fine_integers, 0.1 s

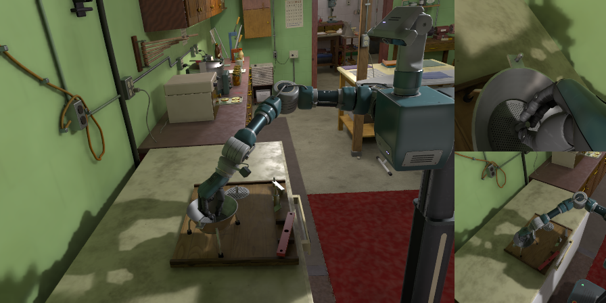R 668 118 107, 1 0 -100, 89 46 1, 7, tips 15 36 124, 24 58 125, 7 57 126, -10 43 56, -22 42 51. Base. Camera 506 1035 739, 10 -91 -41, -99 -6 -10
66840,11833,10656,16245,26811,48,670,1548,3624,12430,2370,5840,12525,654,5748,12560,-1036,4312,5575,-2222,4212,5098,0,0,0

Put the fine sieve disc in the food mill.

66552,11591,12853,16073,26930,49,1180,1548,3268,12433,2371,6184,12527,653,6148,12564,-1048,4336,5544,-2183,4211,5098,4,-1,0
